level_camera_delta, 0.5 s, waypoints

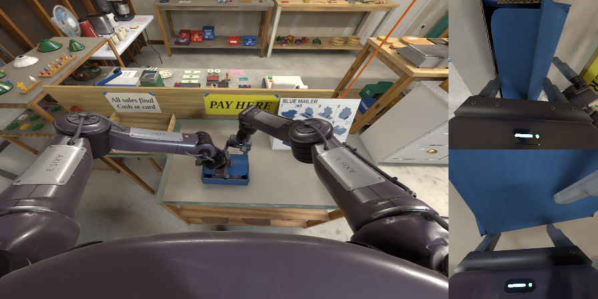R 56 700 456, -26 96 -8, -97 -26 4, 100. L 14 648 350, 25 91 34, 6 -37 93, 87. Base. Head 0 55. Camera 773, 0 82 57, 100 0 0

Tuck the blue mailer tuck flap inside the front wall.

R499500499500500500500 L496506499497497502499
